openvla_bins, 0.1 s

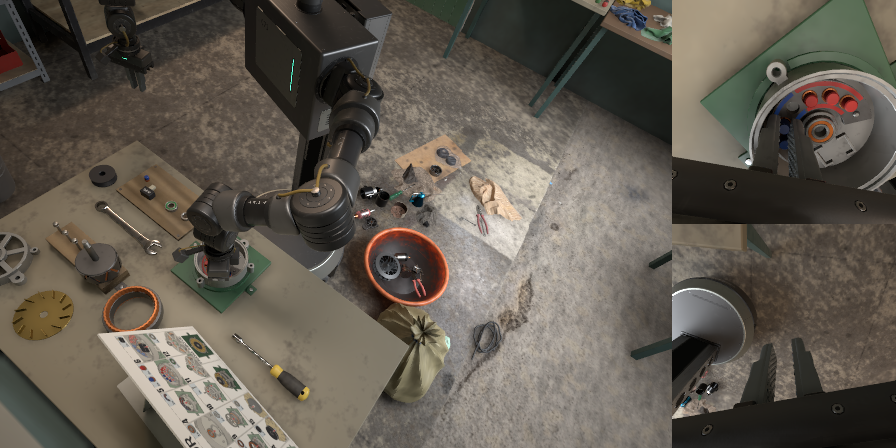R -612 -429 1200, -19 55 81, -94 -35 2, 18. L -293 128 993, -19 55 81, -11 -83 54, 11. Base. Camera 973, 18 -55 -81

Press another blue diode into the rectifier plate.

128 128 128 128 128 128 41 128 129 129 128 128 128 0 128 128 128
